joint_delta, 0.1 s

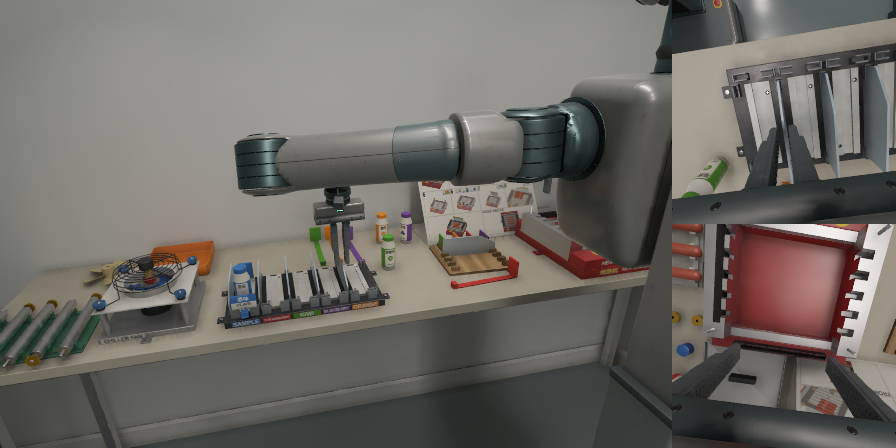R joints 96 49 -103 103 -88 81 -127, 604 -299 169, 0 0 -100, 0 100 0, 128. L joints 85 81 -101 117 -98 75 -144, 452 491 94, 0 -1 -100, 0 100 -1, 16. Torso joints 791. Base. Camera -518 655 601, 91 -14 -38, -18 -98 -6

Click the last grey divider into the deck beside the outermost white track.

R500500500499500500500500 L513484520524511532588500 B500500500
